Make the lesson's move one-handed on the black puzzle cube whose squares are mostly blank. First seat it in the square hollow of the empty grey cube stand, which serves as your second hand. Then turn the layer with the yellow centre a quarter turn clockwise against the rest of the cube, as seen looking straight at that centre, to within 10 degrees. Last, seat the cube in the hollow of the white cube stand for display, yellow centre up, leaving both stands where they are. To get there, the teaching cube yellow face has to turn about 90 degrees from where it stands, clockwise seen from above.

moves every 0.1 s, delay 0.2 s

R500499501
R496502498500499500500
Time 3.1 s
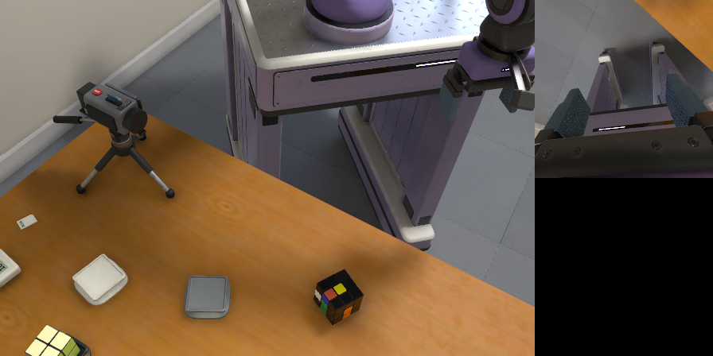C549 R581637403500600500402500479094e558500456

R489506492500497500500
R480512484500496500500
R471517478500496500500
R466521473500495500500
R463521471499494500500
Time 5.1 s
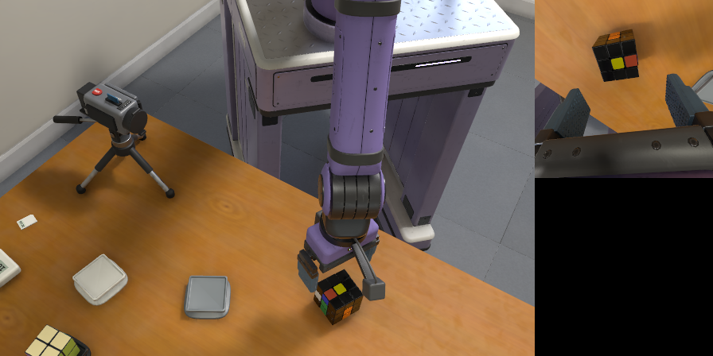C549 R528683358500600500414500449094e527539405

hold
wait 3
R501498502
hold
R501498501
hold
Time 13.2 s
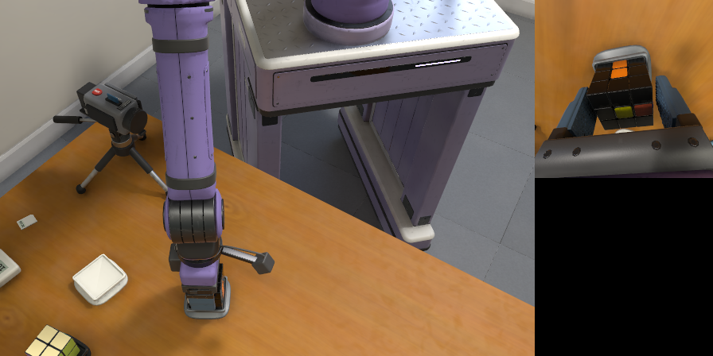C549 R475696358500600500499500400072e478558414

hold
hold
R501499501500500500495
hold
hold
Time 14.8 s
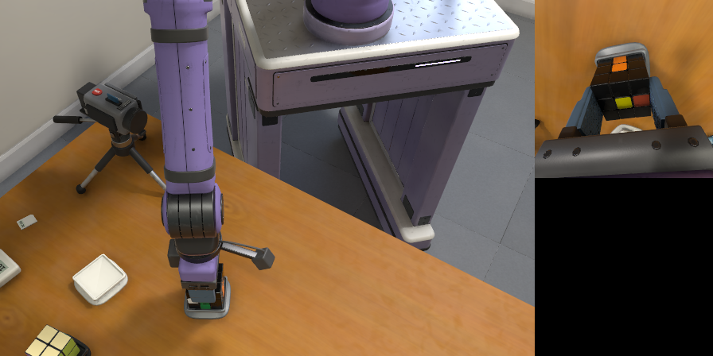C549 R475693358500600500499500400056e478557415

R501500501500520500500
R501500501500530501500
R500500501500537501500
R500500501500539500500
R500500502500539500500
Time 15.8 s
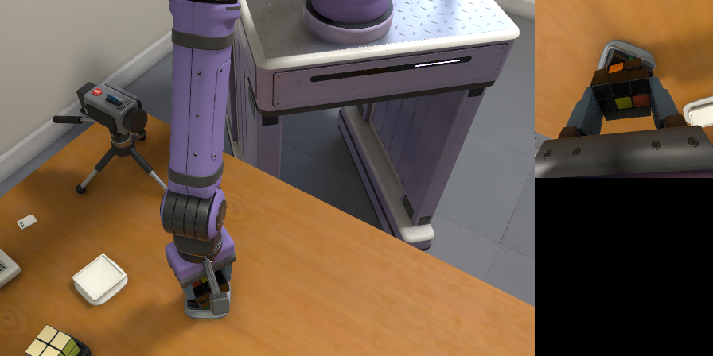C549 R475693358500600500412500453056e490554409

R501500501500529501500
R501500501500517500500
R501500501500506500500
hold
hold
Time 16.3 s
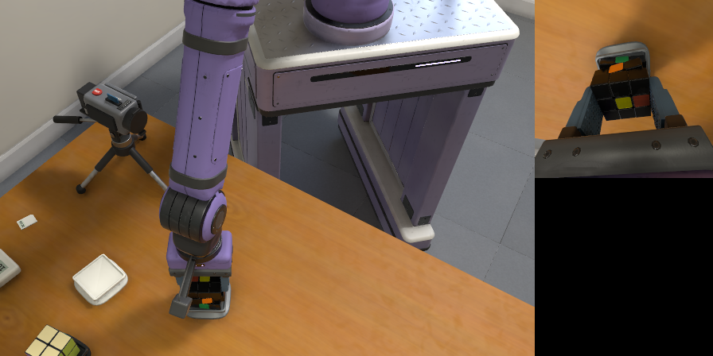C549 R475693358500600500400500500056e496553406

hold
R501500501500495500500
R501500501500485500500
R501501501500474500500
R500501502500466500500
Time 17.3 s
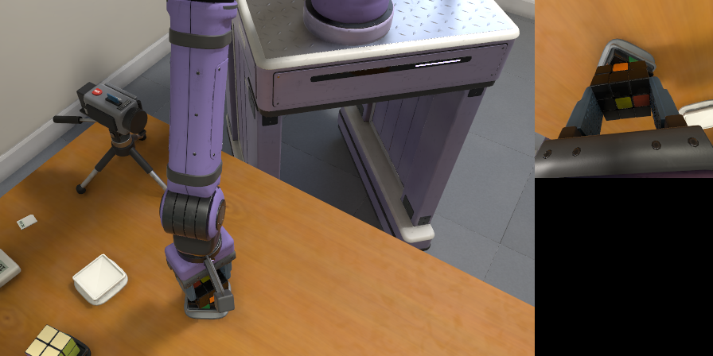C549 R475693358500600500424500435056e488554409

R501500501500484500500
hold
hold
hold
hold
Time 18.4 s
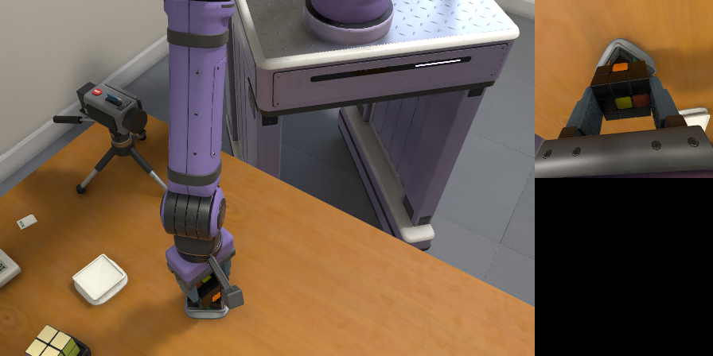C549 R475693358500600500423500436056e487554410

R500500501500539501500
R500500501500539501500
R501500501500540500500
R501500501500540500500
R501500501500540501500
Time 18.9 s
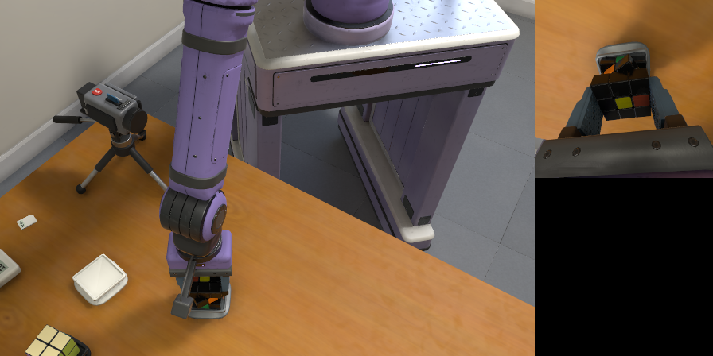C549 R475693358500600500400500504056e496553406

R501501501500539501500
R501500501500539500500
R501500501500539500500
R501500501500540500500
R501501501500540500500
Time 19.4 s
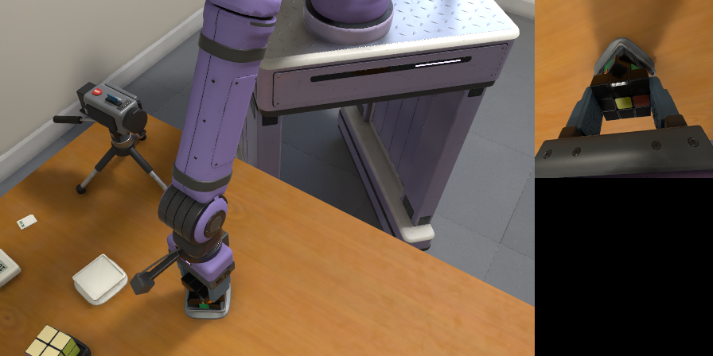C549 R475693358500600500429500571056e504554402

R501500501500540500500
R501500501500539501500
R501500501500539501500
R501500501500540500500
R501500501499540500500
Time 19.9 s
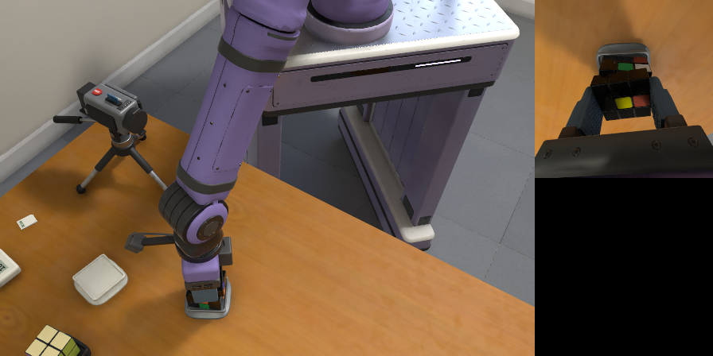C549 R475694358500600500495500600056e514556398

R500500501499539500500
R500500500500539500500
R501500500500538501500
R501500501500533501500
R501501501500524500500
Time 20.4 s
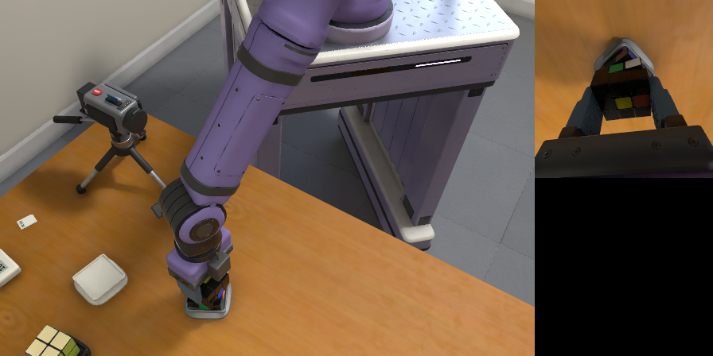C549 R475694358501600500564500577056e522559394

R500500501500513500500
hold
hold
hold
R501500501500494500490
R501500501500487500500
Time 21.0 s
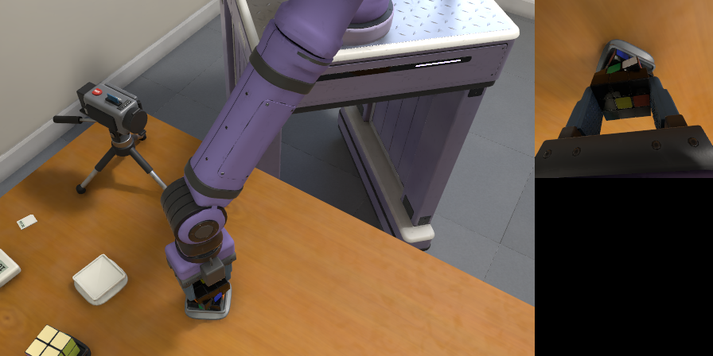C549 R475694358500600500583500555056e528561392

R500501501500480500500
R500501501500476500500
R501501501500478500500
R501501501500483500520
R501501501500490500500
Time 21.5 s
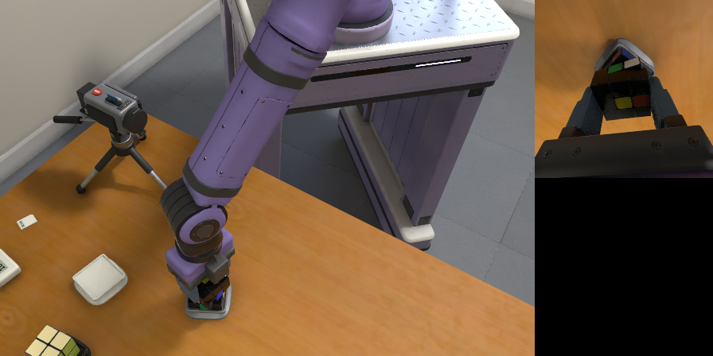C549 R475694358500600500566500575056e524559393

hold
R500498501
R500499501
R500504501
R501509501
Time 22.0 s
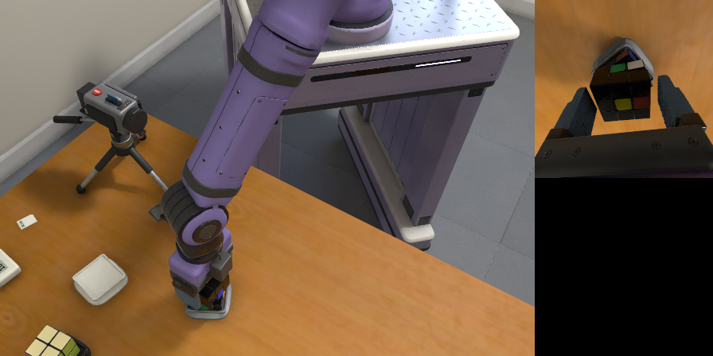C549 R475694358500600500552500585076e522559394

R500510501
R500508501
R500504501
hold
R501499501
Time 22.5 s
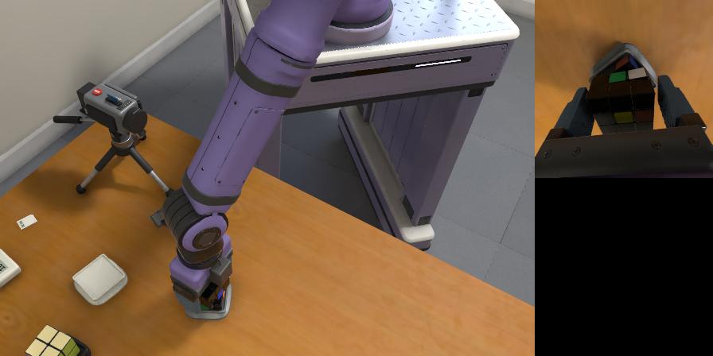C549 R475698358500600500552500585076e521562393

R501499501500500500470
hold
hold
hold
hold
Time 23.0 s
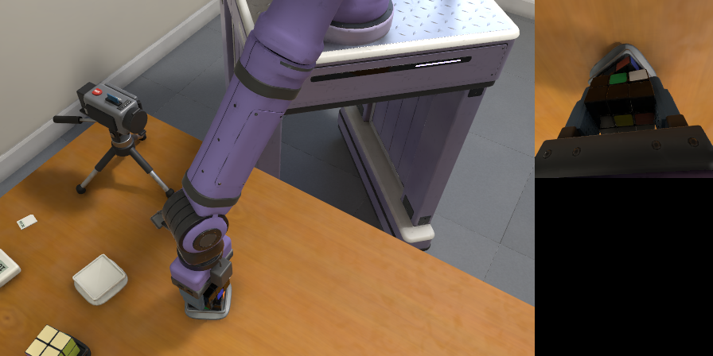C549 R475699358500600500552500585057e521562393

R501500501
R501501501500498500500
R501501501500490500500
R501501501500479500500
R501502501500467500500
R501502501500458500500
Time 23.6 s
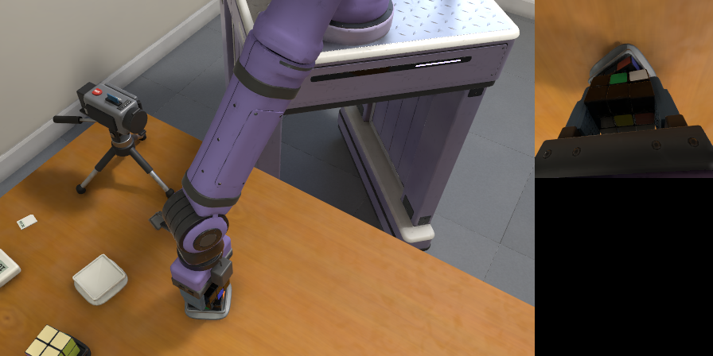C549 R475699358500600500547500588057e520562393

R501502501500454500500
R501502501500454499500
R501502502500454499500
R501502502500453500500
R501502502501454500500
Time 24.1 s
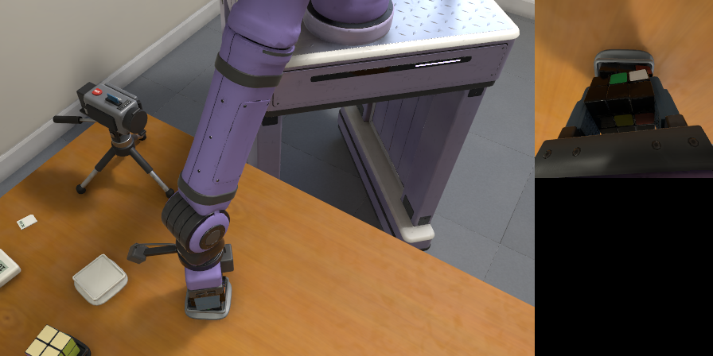C549 R475699358500600500475500597057e510559397

R501502502501454500500
R500502502500454500500
R500502502500455500500
R500502502501462500500
R500502502501472500500
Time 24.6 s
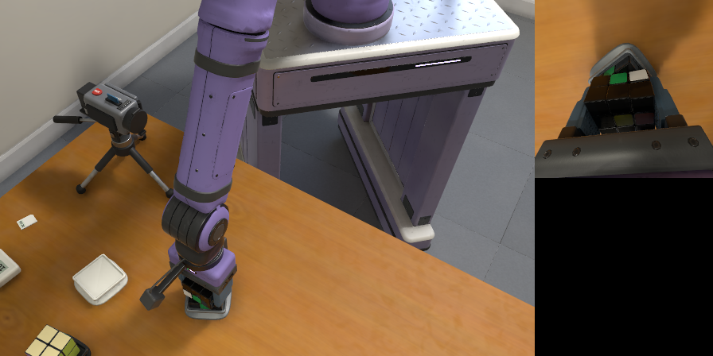C549 R475699357500600499410500543057e500558401

R500502502500484500500
hold
hold
hold
R500495502
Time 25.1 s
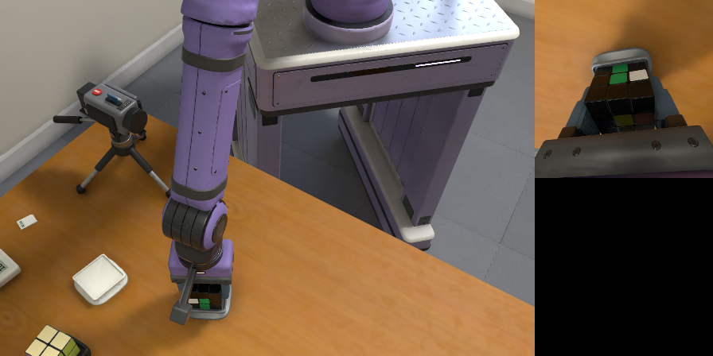C549 R475699357500600499400500502057e495558404

R499487502
R492477502500504500500
R484472504500508500500
R472475506500512500500
R464483507500514500500
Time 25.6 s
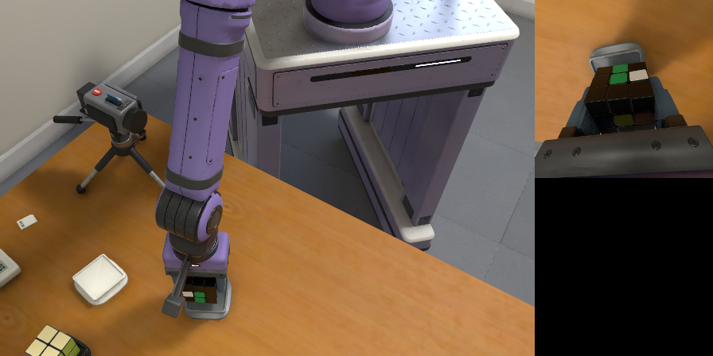C549 R472693358500600500400500506057e495554406

R459489507500515500500
R457493508500516500500
R458497508500516500500
R457498508500516501500
R458499508500516501500
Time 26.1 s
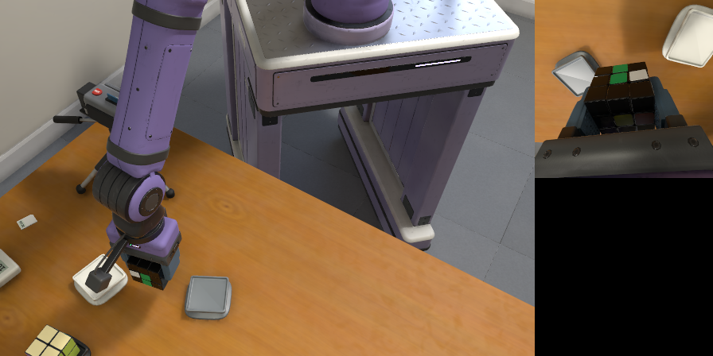C549 R451686361501600500406501533057e488552412

R461500508500516500500
R465501507499515500500
R471503506500512501500
R481504504500508501500
R489504503500504500500
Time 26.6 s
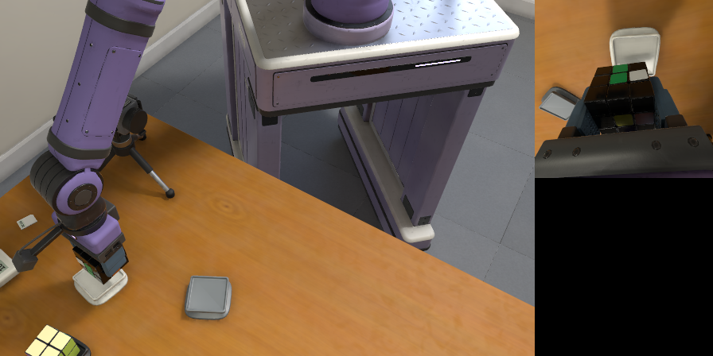C549 R432687365501600500418500557057e478558414

R494502502
hold
hold
hold
R501500501
R502507501
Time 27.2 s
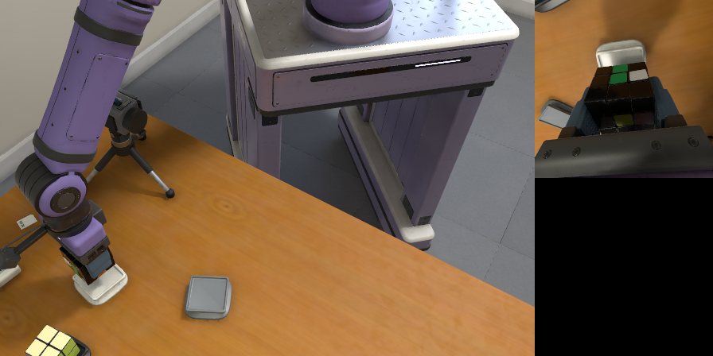C549 R425689365500600500422500563057e475562414

R503514501
R503516501
R502514501
R500509500
R500507501
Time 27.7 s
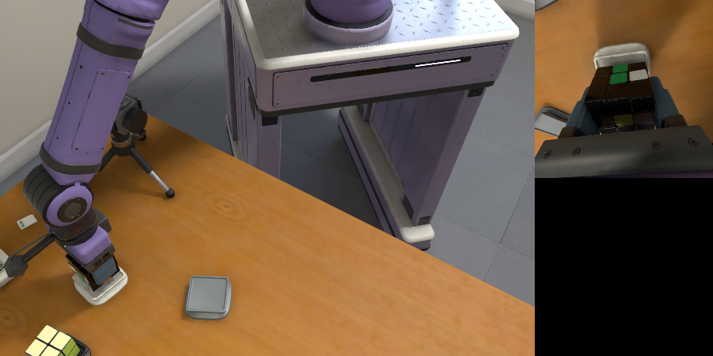C549 R426695365500600500422500563057e475566413

R501505501
R501504501
hold
hold
hold
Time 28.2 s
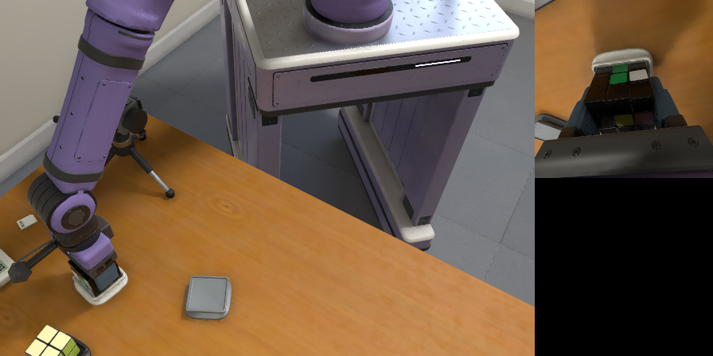C549 R426699365500600500422500563057e474569412

R501498501500500500500
hold
hold
hold
R500499501500500500528
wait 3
R501497501
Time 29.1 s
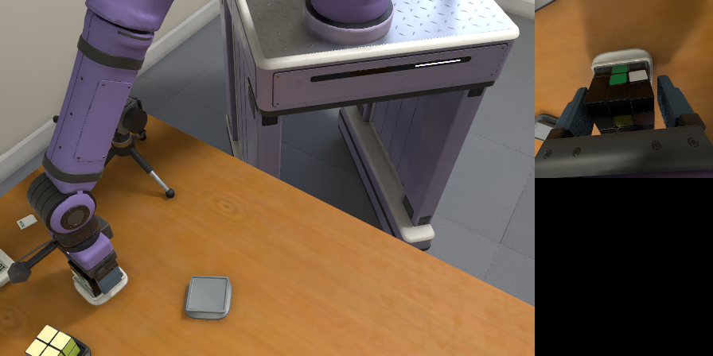C549 R426699365500600500422500563084e474569412

R501491501
R501483502
R501471502
R502460503
R504456505
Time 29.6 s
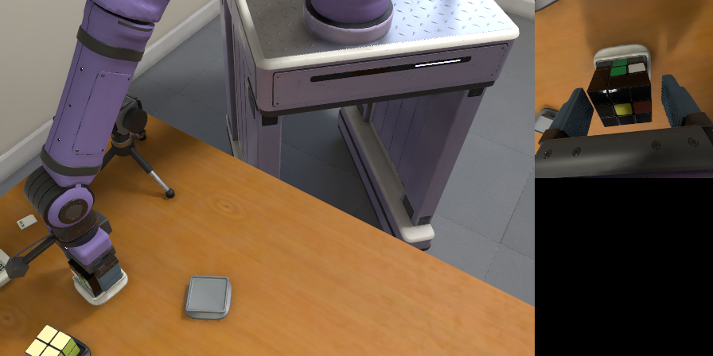C549 R426696365500600500422500563085e474566413

R506457507
R507466508
R507475508
R505487506
R502494503
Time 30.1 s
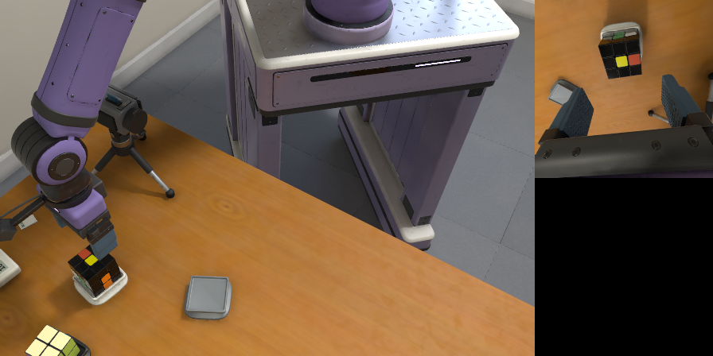C549 R428674368500600500422500563085e480550418

hold
hold
hold
hold
hold
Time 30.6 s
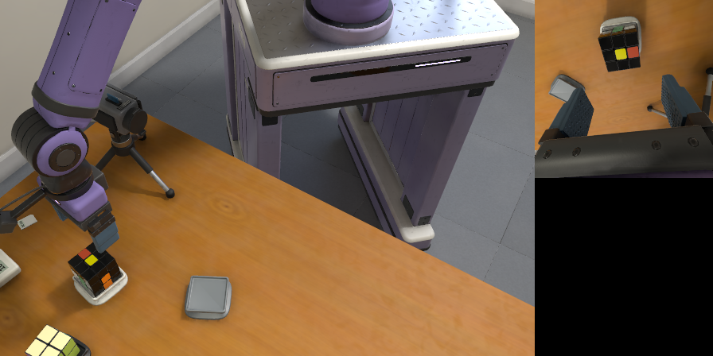C549 R429672369500600500422500563085e481547420

hold
hold
hold
hold
hold
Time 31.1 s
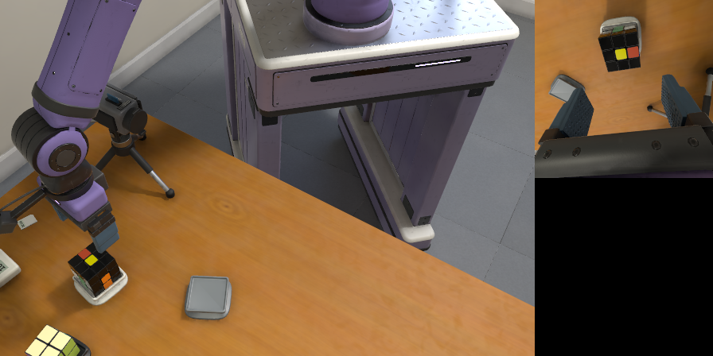C549 R429672369500600500422500563085e481547420

done
